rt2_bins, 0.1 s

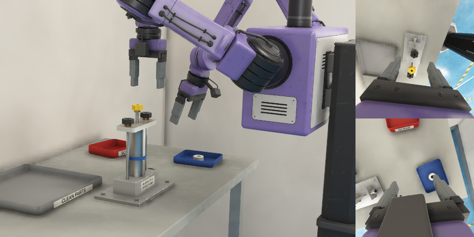R 466 -176 983, 34 -3 -94, -10 -99 0, 94. L 451 77 1122, 0 0 -100, -100 -7 0, 70. Base. Camera -411 1482 1348, 47 -86 -19, -88 -48 3

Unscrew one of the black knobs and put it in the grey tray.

0 128 128 128 128 128 128 0 128 128 117 128 128 128 150 128 128 128
